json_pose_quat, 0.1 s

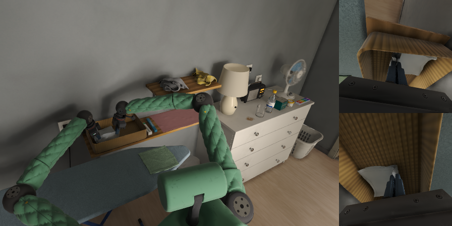R 927 -11 70, 19 21 -96, -98 0 -20, 3. L 927 110 71, 18 -32 -93, 98 1 19, 3. Base. Camera -255 310 975, 72 -45 -53, -50 -86 4
{"right": {"position": [0.927, -0.011, 0.070], "rotation": [0.143, -0.707, 0.692, 0.003], "gripper": 0.003}, "left": {"position": [0.927, 0.110, 0.071], "rotation": [0.181, 0.703, 0.686, -0.046], "gripper": 0.003}, "base": [0.000, 0.000, 0.000]}

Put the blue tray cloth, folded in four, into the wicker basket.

{"right": {"position": [0.912, -0.011, 0.054], "rotation": [0.117, -0.706, 0.698, 0.033], "gripper": 0.000}, "left": {"position": [0.911, 0.110, 0.054], "rotation": [0.155, 0.704, 0.689, -0.076], "gripper": 0.000}}
